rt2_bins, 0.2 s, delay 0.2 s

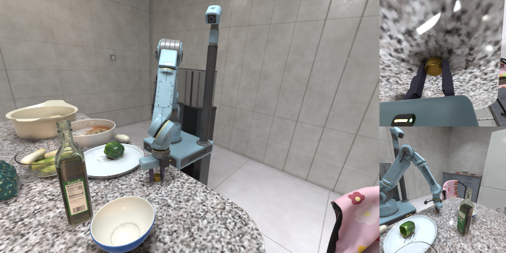R 382 312 16, 0 1 -100, -96 27 0, 32. Base. Camera 760 769 436, -71 -61 -34, -67 74 6

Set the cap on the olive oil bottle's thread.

0 128 128 132 128 128 128 255 128 128 128
